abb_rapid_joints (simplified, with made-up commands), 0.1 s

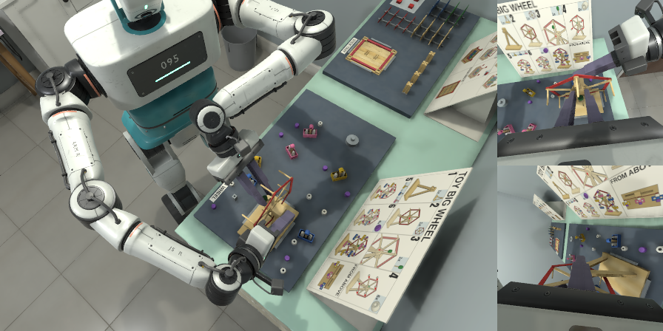R joints 86 16 -99 43 -24 74 -2, 571 27 186, -21 84 -50, 12 -48 -87, 0. L joints 104 9 -96 103 -111 94 107, 502 9 220, 55 14 -82, 25 -97 0, 21. Torso joints 362. Base. Camera 744 -178 972, -39 24 -89, 60 80 -5
T_ROB_R: MoveAbsJ [86.1,15.7,-98.8,42.7,-23.8,74.4,-2.0], v10, fine, tool0;
T_ROB_R: g_MoveTo 0.0;
T_ROB_L: MoveAbsJ [104.0,9.3,-95.6,102.8,-110.6,94.2,106.9], v10, fine, tool0;
T_ROB_L: g_MoveTo 21.4;
Set_torso [362.4];
Set_base [0.0,0.0,0.0];

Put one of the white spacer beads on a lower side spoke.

T_ROB_R: g_MoveTo 0.3;
T_ROB_L: MoveAbsJ [106.1,9.7,-92.8,104.7,-107.3,96.4,106.6], v150, fine, tool0;
Set_base [-0.1,0.0,0.0];
